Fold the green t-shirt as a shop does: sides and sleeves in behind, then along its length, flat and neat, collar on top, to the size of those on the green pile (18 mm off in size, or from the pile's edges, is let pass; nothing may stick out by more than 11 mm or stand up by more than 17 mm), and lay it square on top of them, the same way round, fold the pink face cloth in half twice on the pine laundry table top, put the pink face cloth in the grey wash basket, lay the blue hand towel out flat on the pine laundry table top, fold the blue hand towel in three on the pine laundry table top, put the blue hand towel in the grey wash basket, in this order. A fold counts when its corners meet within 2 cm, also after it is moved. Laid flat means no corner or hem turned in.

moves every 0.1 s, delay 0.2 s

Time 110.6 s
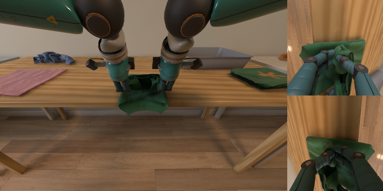C535 R517547332500585553500553415000t500491646i512504648m488505647e587475287 L483546333500585553500447585000t500508647i512494648m488494647e412484284 E500534

hold
R500500499501500500500 L500500499501500500500
R500501497503500500500 L500501497503500500500
R501502495505500500500 L499502495505500500500
R501503493506500500500 L498503493506500500500
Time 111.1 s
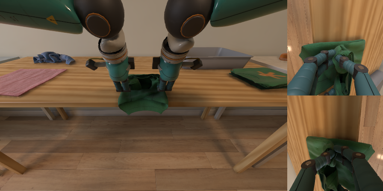C535 R517547332500584554500554416000t500491646i512504648m488505647e588475287 L483546333500584554500446584000t500508647i512494648m488494647e412484284 E500534

R500503492507500500500 L498503492507500500500
R500503492507500500500 L498503492507500500500
R500503492507500500500 L499503492507499500500
R500503492508500500500 L499503492508499500500
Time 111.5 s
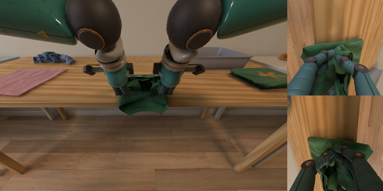C535 R517548329500578563500563422000t500491646i512504648m488505647e588478286 L482547329500578563500437578000t500508647i512494648m488494647e410487282 E500534

R501504492508500500500 L499504492508500500500
R501504493508500500500 L500503493508500500500e501505499
R501503493508500500500 L501503492508500500500e506491506
R501503493508500500500 L500503492508500500500e513475513
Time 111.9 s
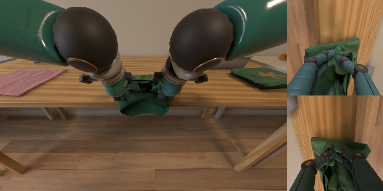C535 R518550325499569572500572431000t500491646i512504648m488505646e588482285 L482549326499569572500428569000t500508647i512494648m488494647e410491281 E500534

R500503493508500499500 L502504491507500500500e526459519
R500503494508500499500 L499504493507500500500e538450521
R501503494508500500500 L496503496507499500500e543454517
R502504494507500500500 L495503497506499501500e540467510
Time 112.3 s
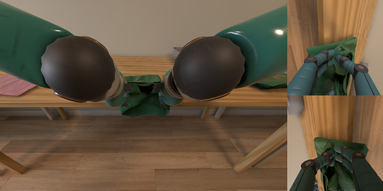C535 R518550323500561579501579439000t500491646i512504648m488505646e587487285 L483550323500561579500421561000t500508647i512494648m488495647e421475289 E500534

R500501496505500500500 L496500498505499501500e530480505
R499501497503500500500 L498500498503499500500e518491502
L499502498e508498501
hold
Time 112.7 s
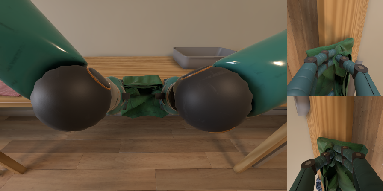C535 R518551321500554584500584446000t500491646i512504648m488505646e586490284 L482550322500554584499416554000t500508647i512494648m488495647e433465292 E500534

R501500500 L500500500500500501500
hold
hold
hold
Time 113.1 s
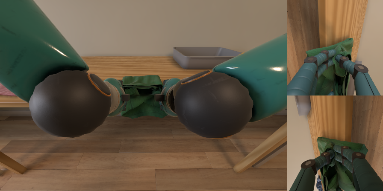C535 R518551321500553585500585447000t500491646i512504648m488505646e586490284 L482550322499553585500415553000t500508647i512494648m488495647e434465292 E500534

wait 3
R500497503 L500497502499500499500
R500493505498500500500 L500493505498500499500
R500489508496500500500 L500489508497500500500
R500486511495500500500 L500487510495500500500
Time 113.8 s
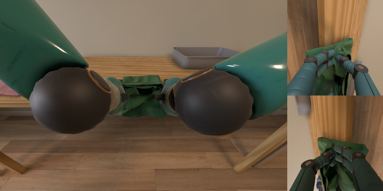C535 R518549322500555583500583445000t500491646i512504648m488505646e587489284 L482548323500555584499416555000t500508647i512494648m488495647e433463291 E500534

R500482515494500500500 L500483513494500500500
R500480518493500500500 L501480516493500500500e492471496
R500479518493500500500 L500479518492500500500e493470494
R501478518492500500500 L500479518492500500500e492473494
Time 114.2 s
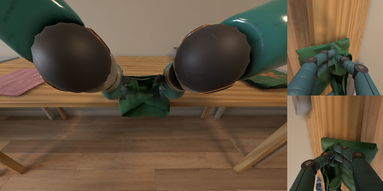C535 R518542329500563578500578437000t500491646i512504648m488505646e589480286 L482541329500563578500422563000t500508647i512494648m488495647e430453290 E500534

R500478519492500501500 L500479518492500500500e493475493
R500479519492500501500 L500481518492500500500
R500477520493500500500 L500478520492500500500
R500480519493500500500 L500481519492500500500
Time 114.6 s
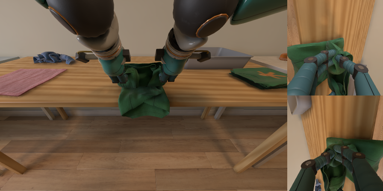C535 R518534336499571571500571429000t500491646i512504648m488505646e590471286 L482533336500570571500429570000t500508647i512494648m488495647e426442287 E500534

R500479519493500500500 L500479520493500500500
R500479520492500500500 L500480520493500500500
R500479520492500500500 L500480520493500500500e505486496
R500479520493500500500 L500480520492500500500
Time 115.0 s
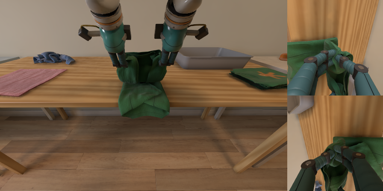C535 R518525345500578562500562422000t500491646i512504648m488505646e589463287 L482524345500578562500438578000t500508647i512494648m488494647e426435285 E500534

R500480520493500500500 L501480519492500500500
R500479520493500500500 L501479520493500500500
R500479520493500500500 L500480520493500500500
R500480520493500500500 L500481519493500500500
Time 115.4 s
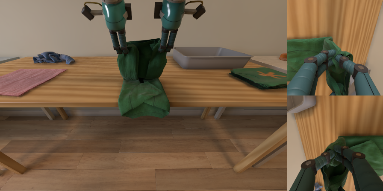C535 R518515354500586552500552414000t500491646i512504648m488505646e585458288 L482514354500586552499448586000t500508647i512494648m488494647e428432284 E500534

R500483517494500500500 L500483517494500500500
R500486514495500500500 L500487514495500500500
R500489511497500500500 L500490510496500500500
R500493507498500500500 L500493507
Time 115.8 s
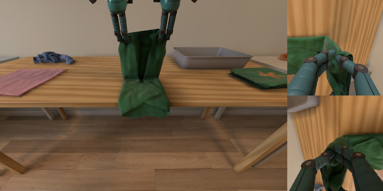C535 R518508361500590544500544410000t500491646i512504648m488505647e578455290 L481508361500590544499456590000t500507647i512494648m488494647e430434285 E500534

R500496503 L501496504
R500498501 L500499501
R500500500500500500500
hold
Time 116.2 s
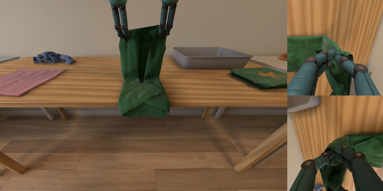C535 R518507363500591542500542409000t500491646i512504648m488505647e576454290 L482506362500590543499457590000t500507647i512494648m488494647e431434286 E500534

R500500500 L500500500499500500500
hold
hold
hold
hold
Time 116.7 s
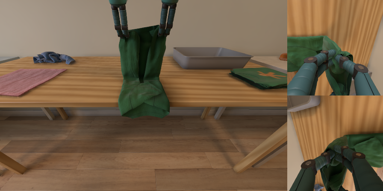C535 R518507363500591542500542409000t500491646i512504648m488505647e576454290 L482506362500591542499458591000t500507647i512494648m488494647e431435286 E500534

hold
R500498500 L500499500
R500496500 L500497500
R500493499 L500496500
R500493499 L500496499
R500493499 L500496499
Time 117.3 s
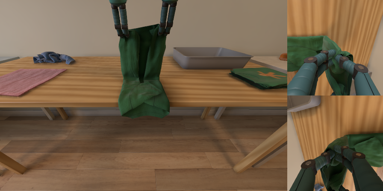C535 R518504362500591542500542409000t500491646i512504648m488505647e576453290 L482505362500591542499458591000t500507647i512494648m488494647e431434286 E500534

R500493499e500493499 L500496500
R500493499 L499496500
R500495499 L499496499
hold
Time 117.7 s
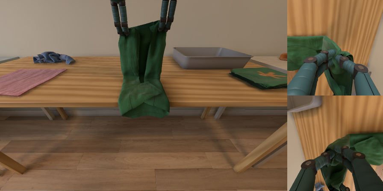C535 R518502362500591542500542409000t500491646i512504648m488505647e576451290 L481504362500591542499458591000t500507647i512494648m488494647e431433285 E500534

R501499500
hold
hold
hold
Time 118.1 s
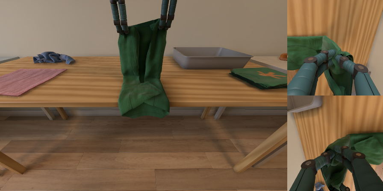C535 R518501362500591542500542409000t500491646i512504648m488505647e576450289 L481503362500591542499458591000t500507647i512494648m488494647e431433285 E500534

hold
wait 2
R500501497 L500501497501500500500
R500503493501500500500 L500503494502500500500
R500504490503500500500 L500504491502500500500
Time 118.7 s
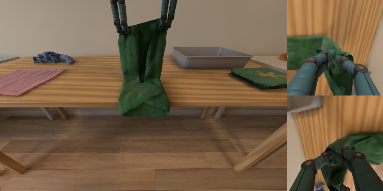C535 R518501362500591542500542409000t500491646i512504648m488505647e577450289 L481503362500591542499458591000t500507647i512494648m488494647e430433285 E500534

R499505487503500500500 L500505488503500500500
R500507484503500500500 L499507485504500500500e494489494
R500509482504500500500 L499509483504500500500
R500511481505500500500 L499511482505500500500
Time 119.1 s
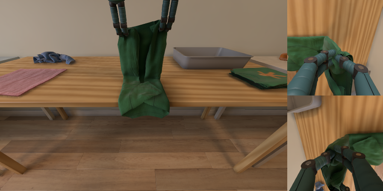C535 R518503356500589546500546411000t500491646i512504648m488505647e582451288 L481505356500588547499453588000t500507647i512494648m488494647e428429283 E500534

R500514481506500500500 L499513481506500500500
R500516482506500500500 L499514482506500500500
R500517482506500500500 L500516483506500500500
R500518482506500500500 L500517484506500501500
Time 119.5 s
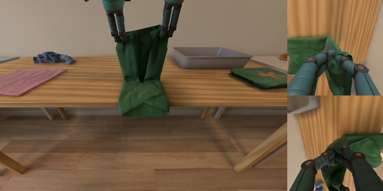C535 R518509348500584554500554416000t500491646i512504648m488505647e587453287 L481511349500584554499446584000t500507647i512494648m488494647e426427281 E500534

R500518483506500500500 L500517484506500501500
R500519484506500500500 L500518484506500500500
R500520484506500500500 L500519484506500500500
R500520484506500500500 L500518485506500500500e504509505
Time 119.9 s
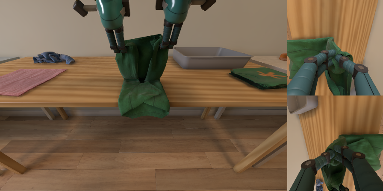C535 R518517341499578562500562422000t500491646i512504648m488505646e590457286 L481518342500578562500438578000t500508647i512494648m488494647e426429282 E500534

R500519484506500499500 L500518485506500500500e504512506
R500520484506500499500 L500519485506500500500e504515507
R500521485506500500500 L500519485506500500500e505516507
R500521485506500500500 L500519486506500500500e506518507
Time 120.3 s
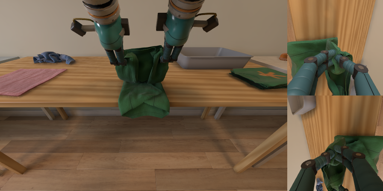C535 R518524334500573568501568427000t500491646i512504648m488505646e591464286 L481525336499573568500432573000t500508647i512494648m488494647e427434285 E500534

R500521486506500500500 L500520486506500500500e506520508
R500522486505500500500e496517501 L500521486505500500500e507522508
R500522486505500500500e495517501 L499520486505500500500e508523507
R500520487506500500500 L500519487506500500500e510523506
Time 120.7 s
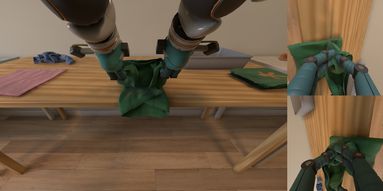C535 R518535327499566575500575434000t500491646i512504648m488505646e590472286 L482535329500566575500425566000t500508647i512494648m488494647e430443288 E500535

R500523486505500500500 L500522486506500500500e510526506
R500521487505500500500 L500518488505500500500e509523505
R500520488505500500500 L500517488504500500500e509522504
R500517491504500500500 L500516490504500500500e508520503
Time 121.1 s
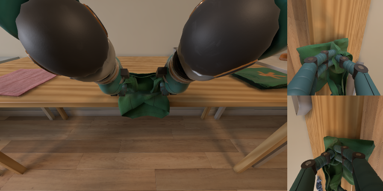C535 R518544321499559580500580441000t500491646i512504648m488505646e587480286 L482543323500559581500419559000t500508647i512494648m488495647e434453291 E500534

R500513493503500500500 L500512493504500500500
R501510495502500499500 L500509495
R500508496502500500500 L500507496501500500500
R500504498501500500500 L500503498
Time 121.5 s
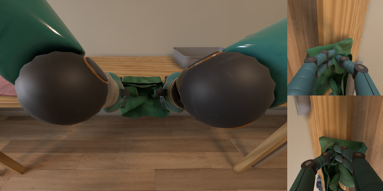C535 R518549318499556583500583444000t500491646i512504648m488505646e586487285 L482549320500555583500417555000t500508647i512494648m488495647e437461292 E500534

hold
hold
hold
hold
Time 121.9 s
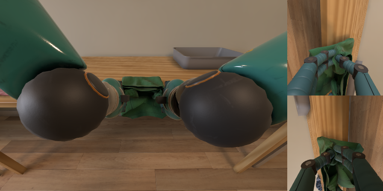C535 R518551318499555584500584445000t500491646i512504648m488505646e585488285 L482550319500555584500416555000t500508647i512494648m488495647e437462292 E500534

hold
hold
Ri500487494
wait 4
R500501499 L500502499
R500502499t500512494i500491495m500494497 L500503498t500488493i500509495m500507496
R500503498t500500497i500503498m500504499 L500503497t500500497i500498498m500497499
R500503497t500489499i500514499m500514500 L500503497t500512499i500488499m500487500
R500503496t500486500i500517500m500515501 L500503496t500515499i500485499m500485500
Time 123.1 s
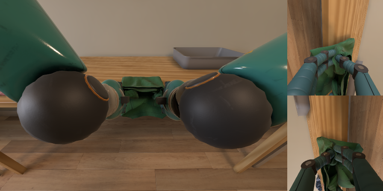C535 R518551317499555584500584445000t500491646i512505647m488506646e585488285 L482551319500555584500416555000t500508646i512494647m488494646e437463292 E500534

R500503496t500486501i500516500m500514501 L500502496t500515500i500485500m500486500
R500503496t500493500i500508500m500507500 L500502497t500507500i500492500m500493500
R499503496t500498500 L500503497i500497500
L500502497
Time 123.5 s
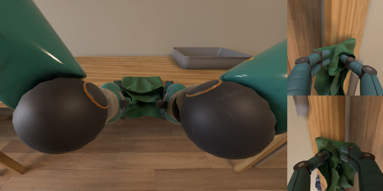C535 R519553315500555584500584445026t500478645i512521646m488521647e585490284 L482552317499555584500416555026t500523645i512479646m488479646e438464292 E500534

R500500498
R500500498 L500500498
L500500498
R500500499
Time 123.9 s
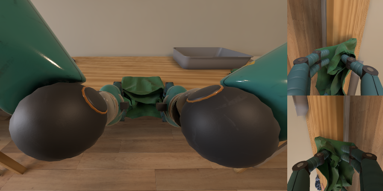C535 R518553314499555584500584445026t500478645i512521646m488521646e585490284 L482552316499555584500416555027t500523645i512479646m488479646e438465292 E500534

hold
hold
hold
B496500500
B484500500
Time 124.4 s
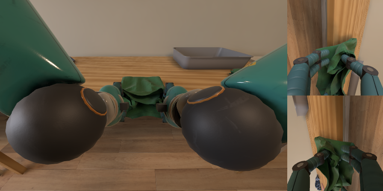C535 R518553314499555584500584445026t500478645i512521646m488521646e585490284 L482552316500555584500416555027t500523645i512479646m488479646e438465292 E500534

B468500500
L500498496501500500500 B456500500
B451500500
B455500500
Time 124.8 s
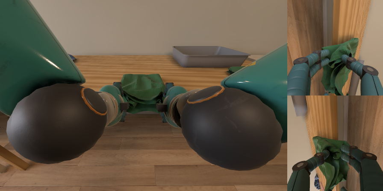C534 R518553314499555584500584445026t500478645i512521646m488521646e585490287 L482552316499555584500416555027t500523645i512479646m488479646e438465295 E500534

B467500500
B484500500
hold
hold
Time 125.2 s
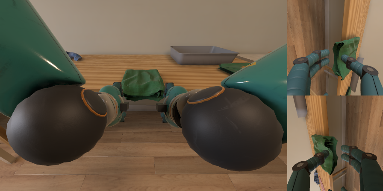C534 R518553314499554584500584446026t500478645i512521646m488521646e585491285 L482552316499554584500416554027t500523645i512479646m488479646e438466293 E500535

hold
hold
hold
hold
